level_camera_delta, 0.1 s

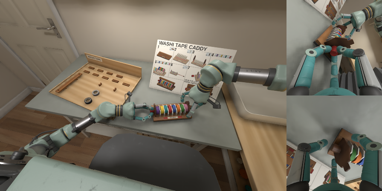R 259 502 340, -6 100 0, -100 -6 -7, 80, tips 0 -28 147, 50 29 147, -50 29 147. L 40 504 321, 99 13 9, 13 -99 1, 16, tips 0 16 145, 14 -8 146, -14 -8 146. Base. Head 12 50. Camera 547, 0 76 65, 100 0 0

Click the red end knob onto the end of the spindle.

R507491501500500500501i500500500m500500500 L500500500500500500485t500487493i482510490m517508491 B500500500
